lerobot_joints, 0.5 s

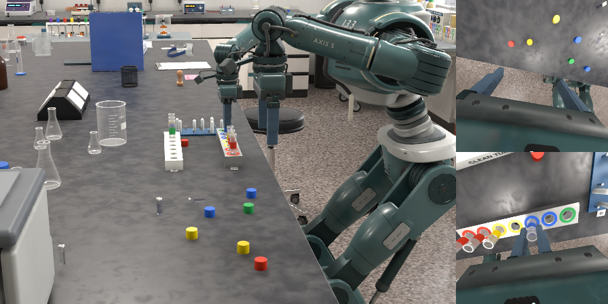R joints 90 61 -104 116 -96 78 -124, 395 -262 84, -1 0 -100, 0 -100 0, 19. L joints 106 83 -90 101 95 -105 18, 387 458 253, 0 -1 -100, -1 -100 1, 110. Torso joints 297. Base. Camera 600 1770 613, -10 -95 -29, -99 10 0
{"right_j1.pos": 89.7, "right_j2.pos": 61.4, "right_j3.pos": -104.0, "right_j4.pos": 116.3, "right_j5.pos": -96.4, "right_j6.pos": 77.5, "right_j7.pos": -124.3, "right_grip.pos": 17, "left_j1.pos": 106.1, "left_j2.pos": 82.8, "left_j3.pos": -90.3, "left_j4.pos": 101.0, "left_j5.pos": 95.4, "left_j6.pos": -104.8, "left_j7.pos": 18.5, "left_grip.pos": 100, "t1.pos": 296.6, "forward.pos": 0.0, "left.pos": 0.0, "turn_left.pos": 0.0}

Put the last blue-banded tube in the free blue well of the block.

{"right_j1.pos": 90.3, "right_j2.pos": 61.6, "right_j3.pos": -103.6, "right_j4.pos": 116.6, "right_j5.pos": -95.7, "right_j6.pos": 78.3, "right_j7.pos": -124.3, "right_grip.pos": 28, "left_j1.pos": 106.1, "left_j2.pos": 82.8, "left_j3.pos": -90.3, "left_j4.pos": 101.0, "left_j5.pos": 95.4, "left_j6.pos": -104.8, "left_j7.pos": 18.5, "left_grip.pos": 100, "t1.pos": 296.6, "forward.pos": -0.1, "left.pos": 0.2, "turn_left.pos": 0.0}
